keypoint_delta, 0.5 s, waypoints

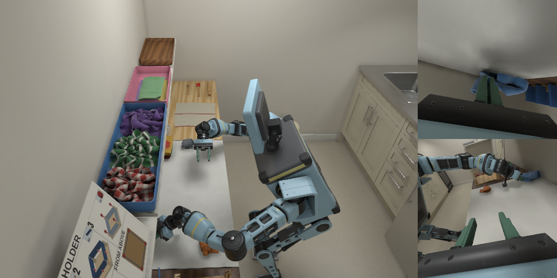R -11 1174 1297, 4 37 -93, -100 1 -4, 50. L -265 1307 862, -76 61 -24, 31 0 -95, 3. Base. Camera 1348, 1 62 78, 100 -2 0

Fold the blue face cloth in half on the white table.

R502500506501499500501499500 L534447522509514509509514519 B500500500
